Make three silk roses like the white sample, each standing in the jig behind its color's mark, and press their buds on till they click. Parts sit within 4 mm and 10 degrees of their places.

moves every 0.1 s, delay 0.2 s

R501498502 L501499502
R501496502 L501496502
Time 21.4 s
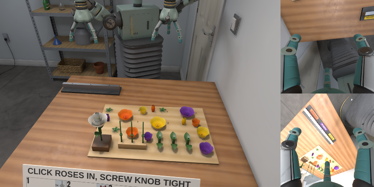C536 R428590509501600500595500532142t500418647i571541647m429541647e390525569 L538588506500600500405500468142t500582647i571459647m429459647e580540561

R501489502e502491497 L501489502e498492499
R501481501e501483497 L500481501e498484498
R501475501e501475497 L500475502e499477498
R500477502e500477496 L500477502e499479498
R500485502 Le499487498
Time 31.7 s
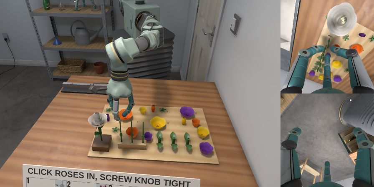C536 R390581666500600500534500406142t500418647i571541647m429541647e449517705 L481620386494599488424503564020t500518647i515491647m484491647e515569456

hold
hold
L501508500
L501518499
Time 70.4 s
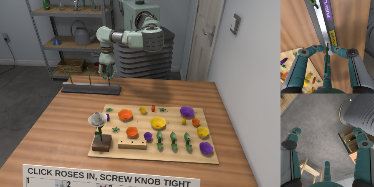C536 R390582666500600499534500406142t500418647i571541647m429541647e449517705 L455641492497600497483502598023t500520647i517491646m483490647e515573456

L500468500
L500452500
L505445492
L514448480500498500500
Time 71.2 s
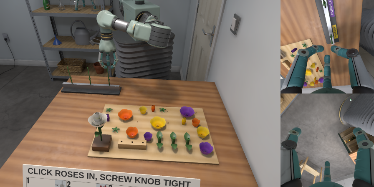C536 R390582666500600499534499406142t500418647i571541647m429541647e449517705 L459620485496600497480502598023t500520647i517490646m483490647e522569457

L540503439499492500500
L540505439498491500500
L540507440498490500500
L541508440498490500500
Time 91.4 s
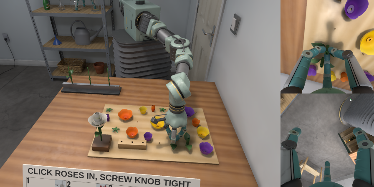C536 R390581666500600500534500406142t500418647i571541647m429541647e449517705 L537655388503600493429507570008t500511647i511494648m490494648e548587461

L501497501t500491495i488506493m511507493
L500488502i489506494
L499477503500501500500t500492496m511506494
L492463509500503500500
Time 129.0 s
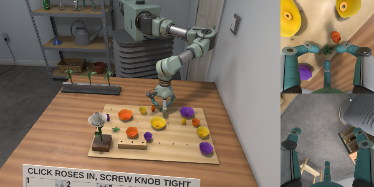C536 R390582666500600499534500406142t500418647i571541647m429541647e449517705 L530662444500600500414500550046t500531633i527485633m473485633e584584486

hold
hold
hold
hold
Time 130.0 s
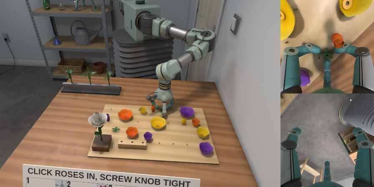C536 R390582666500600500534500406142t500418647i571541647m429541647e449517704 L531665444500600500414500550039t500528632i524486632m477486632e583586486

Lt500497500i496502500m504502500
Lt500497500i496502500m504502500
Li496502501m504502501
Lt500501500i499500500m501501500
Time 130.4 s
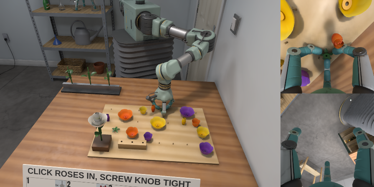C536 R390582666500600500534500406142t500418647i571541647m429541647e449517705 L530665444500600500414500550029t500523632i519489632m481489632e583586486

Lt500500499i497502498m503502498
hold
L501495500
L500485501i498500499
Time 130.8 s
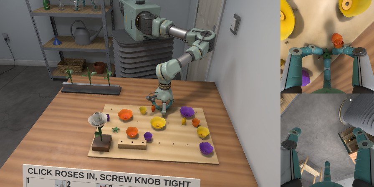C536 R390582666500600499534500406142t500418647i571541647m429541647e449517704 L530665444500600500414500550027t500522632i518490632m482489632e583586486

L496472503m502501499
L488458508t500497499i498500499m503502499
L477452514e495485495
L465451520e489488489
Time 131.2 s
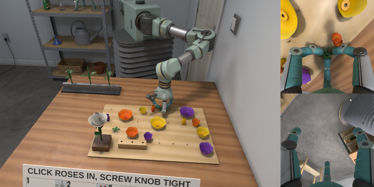C536 R390581666500600500534500406142t500418647i571541647m429541647e449517705 L530662444500600500414500550025t500522632i517491631m483490632e584585486

L456455524e485493484
L451460527
L448465529
L446469530
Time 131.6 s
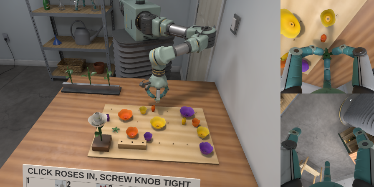C536 R390581666500600500534500406142t500418647i571541647m429541647e449516704 L521647449500600500414500550025t500522632i517491631m483490632e581580484

L444472531
L443474532
L443476532
L442477532
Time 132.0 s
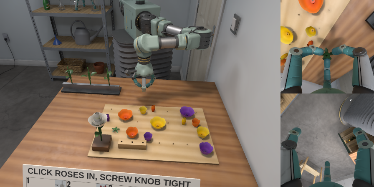C536 R390582666500600500534500406142t500418647i571541647m429541647e449517704 L503637458500600500414500550025t500522632i517491631m483490632e572579475

L442479532
L442481533
L441482533
L441483533
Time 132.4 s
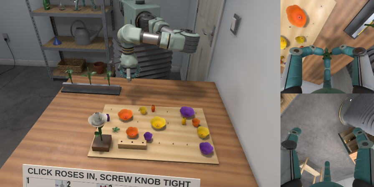C536 R390582666500600500534500406142t500418647i571541647m429541647e449517705 L484630468500600500414500550025t500522632i517491631m483490632e554580464

Re498500499 L440484533i498500500m503503498e421501485
L440486533
L440487533
L441488533
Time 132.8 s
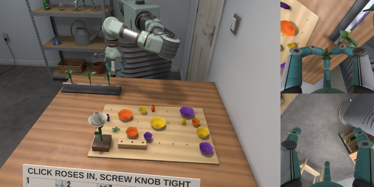C536 R390582666500600500534500406142t500418647i571541647m429541647e449517705 L465625478500600500414500550025t500522632i517491631m483490632e530582457

L442491533
L443493532
L451497528
L462501522
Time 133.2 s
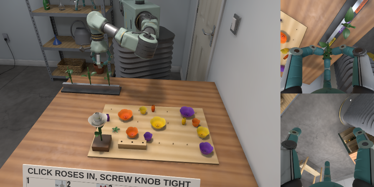C536 R390582666500600500534500406142t500418647i571541647m429541647e449517705 L446621489500600500414500550024t500522632i517491632m483490631e505580456

L476503514
L488503507m502503499
hold
hold
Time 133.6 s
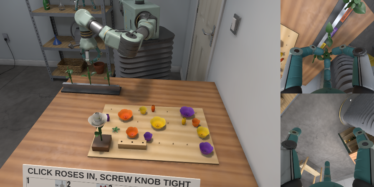C536 R390582666500600500534499406142t500418647i571541647m429541647e449517705 L432621496501600500414500550024t500522632i517491632m483490631e488580459

hold
hold
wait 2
L502499500
hold
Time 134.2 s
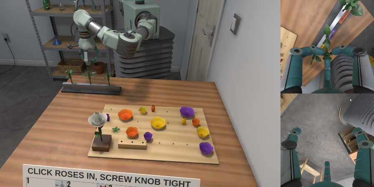C536 R390582666500600499534499406142t500418647i571541647m429541647e449517705 L430622497500600500414500550024t500522632i516491632m483490632e487581460

hold
hold
L496500498497500502500
L492501496495500504500
L488504495492500506500
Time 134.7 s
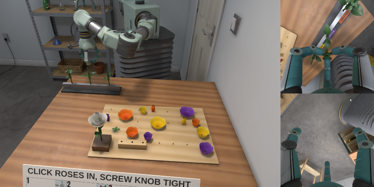C536 R390582666500600499534499406142t500418647i571541647m429541647e449517705 L430622497500600500414500550024t500522632i516491632m483490632e487581460

L487507495491500506500
L491509496493500505500
L495511498
L499511499
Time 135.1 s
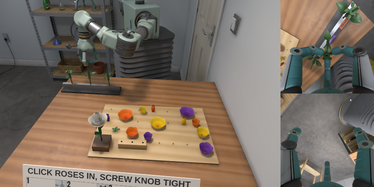C536 R390582666500600499534499406142t500418647i571541647m429541647e449517705 L427623495495600493414499550024t500522632i516491632m483490632e486581460

L501512500
L501514500
L501517500
L501520500
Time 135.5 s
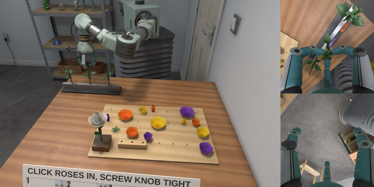C536 R390582666500600499534499406142t500418647i571541647m429541647e449517705 L425627494493599490414499550024t500522632i516491632m483490632e485582460

L501520499
L501515499
hold
L501502500
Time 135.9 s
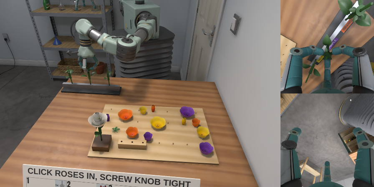C536 R390582666500600499534499406142t500418647i571541647m429541647e449517705 L425634494493599490414499550024t500522632i516491632m483490632e486586460

hold
Li499501499
hold
Lt500499500m501501500
Lt500499500i500499500m501500500
Lt500502500i501499500m499499500
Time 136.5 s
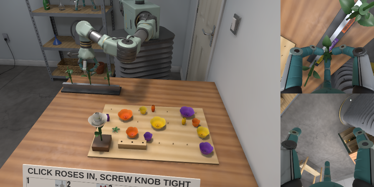C536 R390582666500600499534499406142t500418647i571541647m429541647e449517705 L425635494493599490414499550024t500522632i517491632m483490632e486587460

Lt500503500i503498501m497499500
Lt500505500i504497500m496498500
Lt500508500i508495500m493496500
Li508495500m493496500
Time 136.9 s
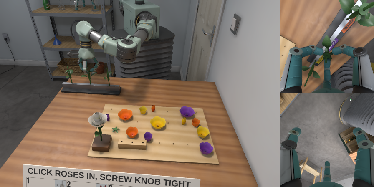C536 R390582666500600499534499406142t500418647i571541647m429541647e449517705 L425635494493599490414499550027t500523632i518491632m482489632e486587460

hold
hold
hold
L502493500500499500500
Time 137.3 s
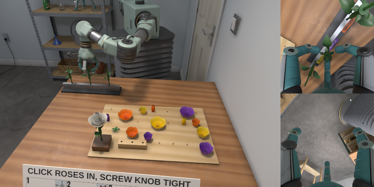C536 R390582666500600499534499406142t500418647i571541647m429541647e449517705 L425635494493599490414499550044t500531632i526486632m474486632e486587460

L502484498500498500500
L507475490501493501500
L513472477502487501500
L520475465503481501500
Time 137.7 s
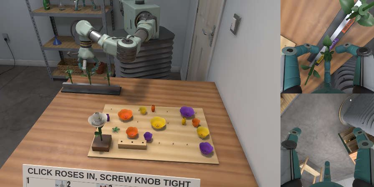C536 R390582666500600499534499406142t500418647i571541647m429541647e449517705 L425634494493599490413499550046t500531632i527485632m473485632e486587460

L523480459503477501500
L523485459503475501500
L522489461502475501500
L521492464502475501500
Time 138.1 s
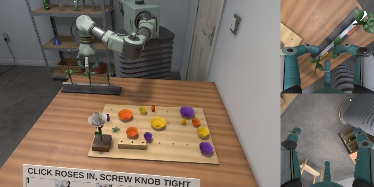C536 R390582666500600499534499406142t500418647i571541647m429541647e449517705 L430626485493599491406497534046t500531632i527485632m473485632e494583458

L520493466502475501500
L519494467502475501500
L519494468502475501500
L518495468502475501500
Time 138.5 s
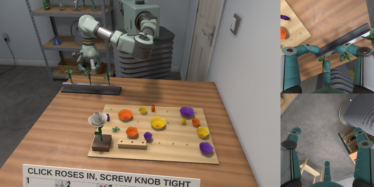C536 R390582666500600499534499406142t500418647i571541647m429541647e449517705 L437623473494600492400495507046t500531632i527485632m473485632e505582456

L517496469502475501500
L517496470502475501500
L517497470502475501500
L517496470502475501500
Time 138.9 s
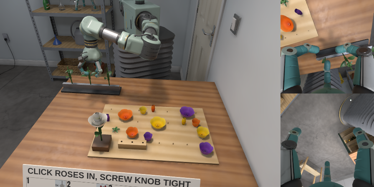C536 R390582666500600499534499406142t500418647i571541647m429541647e449517705 L442622463495600494402494479046t500531632i527485632m473485632e512582455

L517497471502475500500
L517497471502475500500
L517498471502475500500
L517498470502475500500
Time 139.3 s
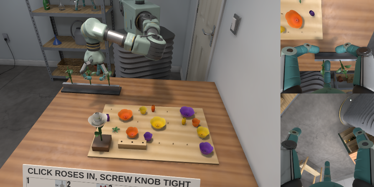C536 R390582666500600499534500406142t500418647i571541647m429541647e449517705 L448621453496600495412494452046t500531632i527485632m473485632e518582455

L517498470501475500500
L518498470501475500500
L518498470501474500500
L518498469502475500500
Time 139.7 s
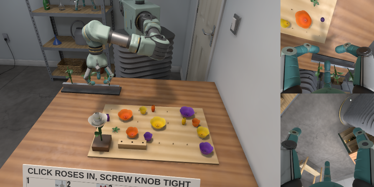C536 R390582666500600500534500406142t500418647i571541647m429541647e449517705 L453621443497600497429496430046t500531632i527485632m473485632e521582456

L518499468501475500500
L519499466501475500500
L521500465501475500500
L522500462501475499500
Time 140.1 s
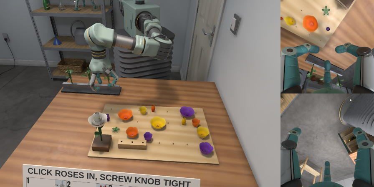C536 R390581666500600500534500406142t500418647i571541647m429541647e449517705 L459621433498600498451498413046t500531632i527485632m473485632e524582456

L523501460501475499500
L524507458501476499500
L524516458501477499500
L520531466500482500500
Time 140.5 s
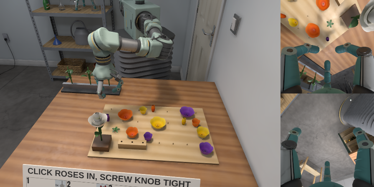C536 R390581666500600500534500406142t500418647i571541647m429541647e449517705 L465621421499600499477499403046t500531632i527485632m473485632e524582456

L513548479
L506560491499496500500
L502566498
L501560501
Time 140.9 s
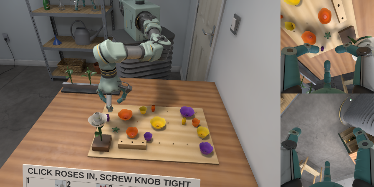C536 R390581666500600500534500406142t500418647i571541647m429541647e449517705 L472630409500600501499501400046t500531632i527485632m473485632e523584456

L501548502
L501531502
hold
L500505501
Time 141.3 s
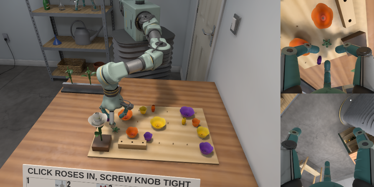C536 R390581666500600500534500406142t500418647i571541647m429541647e449517705 L472650408500600500500500400046t500531632i527485632m473485632e524589456

hold
hold
hold
hold
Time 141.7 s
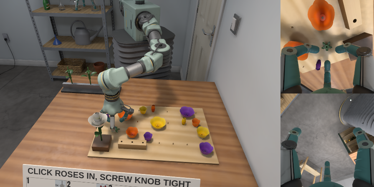C536 R390581666500600500534500406142t500418647i571541647m429541647e449517705 L472655408500600500500500400046t500531632i527485632m473485632e524590456

hold
L500498502
L500497503
hold
hold
L501498501
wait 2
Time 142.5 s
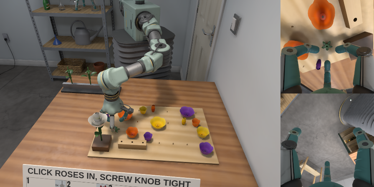C536 R390581666500600500534500406142t500418647i571541647m429541647e449517705 L472654409500600500500500400046t500531632i527485632m473485632e524590456

L501506501
L502514502
L502523502
L502526502
L501524501
L500518501
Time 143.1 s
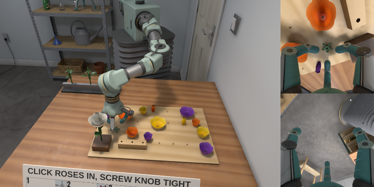C536 R390581666500600500534500406142t500418647i571541647m429541647e449517705 L472658409500600500500500400046t500531632i527485632m473485632e524591456

L500510501
hold
hold
Li500500501m500499501
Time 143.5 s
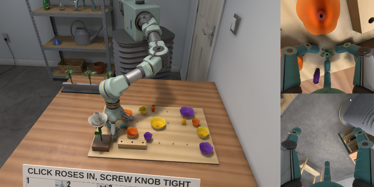C536 R390581666500600500534500406142t500418647i571541647m429541647e449517705 L472665409500600500500500400046t500531632i527485632m473485632e523594456

Li500499501
hold
Lt500496501i496502501m504502501
Lt500496500
Lm504502500
Lt500495500i496502500m504502500
Li496502500m504502500
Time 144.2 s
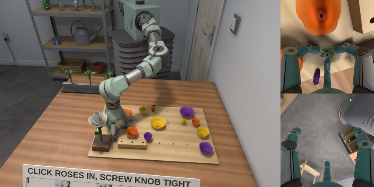C536 R390582666500600500534500406142t500418647i571541647m429541647e449517705 L472665409500600500500500400040t500528633i524486633m476486633e523594456

Lt500496500i496502500m504502500
Lt500497500i496502500m504502500
Lt500497500i496502500m504502500
Lt500497500i496502500m504502500
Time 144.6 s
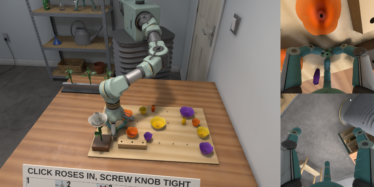C536 R390582666500600500534500406142t500418647i571541647m429541647e449517705 L472665409500600500500500400031t500524632i520488632m480488632e523594456

Lt500497500i496502500m500500501
Lt500500499i498501499m502501499
Lt500499499i497502498m504502498
L501495501
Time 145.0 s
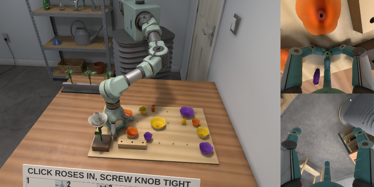C536 R390582666500600500534500406142t500418647i571541647m429541647e449517705 L472665409500600500500500400025t500521633i517490633m482490633e523594456

L501486501t500499499
L500472506
L498458514i498501499
L495450526
